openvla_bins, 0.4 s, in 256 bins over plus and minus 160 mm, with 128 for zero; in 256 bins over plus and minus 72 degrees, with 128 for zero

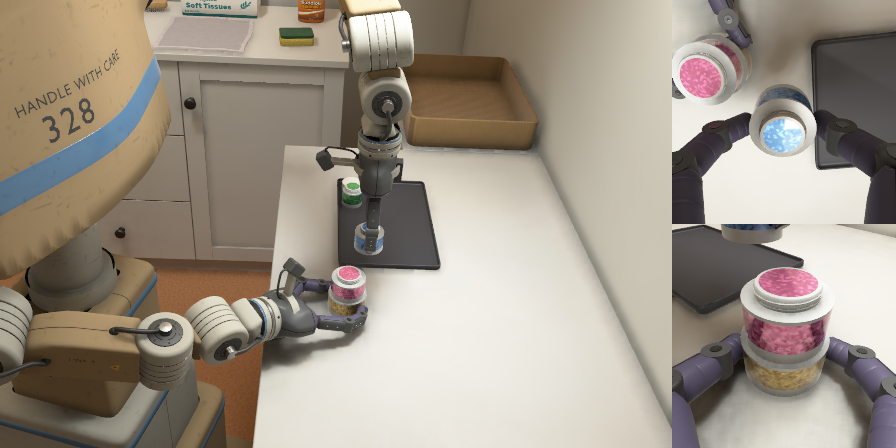R 13 114 1039, 71 -10 69, 64 48 -60, 50, tips 0 -33 145, 0 33 146. L 52 15 1045, -5 80 59, 6 -59 80, 37, tips 0 26 145, 0 -27 146. Base. Camera 1544, 5 -81 -59

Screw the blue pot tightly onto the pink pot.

128 128 128 128 128 128 72 128 128 128 128 128 128 108 146 93 132 63 80 44 128 128 128 128 128 128 128 128 128
